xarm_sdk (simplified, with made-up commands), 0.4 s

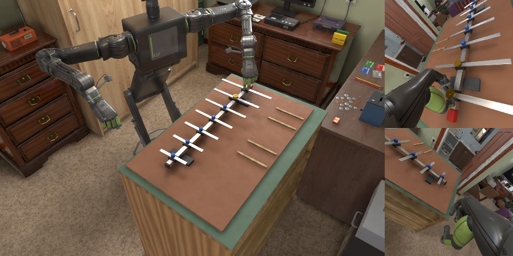R 350 -419 1014, 0 0 -100, 97 26 0, 15, tips 18 26 107, 17 68 107, 6 43 74, -10 40 66, -21 39 60. L 396 308 945, 1 2 -100, -85 53 1, 20, tips 16 -29 124, 24 -64 126, 7 -65 125, -10 -41 58, -21 -41 53. Base. Camera 1346 -650 1926, -60 39 -70, 56 83 -3
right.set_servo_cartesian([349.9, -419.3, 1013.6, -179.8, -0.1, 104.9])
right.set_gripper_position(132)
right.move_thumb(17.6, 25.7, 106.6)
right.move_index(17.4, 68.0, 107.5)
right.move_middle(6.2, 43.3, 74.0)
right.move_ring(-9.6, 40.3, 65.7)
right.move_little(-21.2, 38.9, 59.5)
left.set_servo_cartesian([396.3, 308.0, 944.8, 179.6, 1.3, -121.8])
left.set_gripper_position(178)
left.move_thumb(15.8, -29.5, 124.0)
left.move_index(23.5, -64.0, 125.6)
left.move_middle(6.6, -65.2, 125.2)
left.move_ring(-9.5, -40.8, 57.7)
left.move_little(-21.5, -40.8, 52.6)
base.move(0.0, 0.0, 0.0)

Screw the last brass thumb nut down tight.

right.set_servo_cartesian([349.8, -419.5, 1013.6, -179.7, -0.1, 104.9])
right.set_gripper_position(135)
right.move_thumb(17.5, 25.4, 107.2)
right.move_index(17.4, 68.0, 107.4)
right.move_middle(6.2, 43.4, 73.7)
right.move_ring(-9.7, 40.0, 64.9)
right.move_little(-20.7, 39.4, 59.7)
left.set_servo_cartesian([397.9, 309.3, 945.4, 179.6, 1.2, -157.1])
left.set_gripper_position(46)
left.move_thumb(15.5, -40.0, 121.2)
left.move_index(22.5, -57.5, 123.8)
left.move_middle(6.3, -59.7, 123.5)
left.move_ring(-10.0, -41.6, 56.5)
left.move_little(-21.5, -41.8, 51.3)
base.move(0.0, 0.1, 0.0)
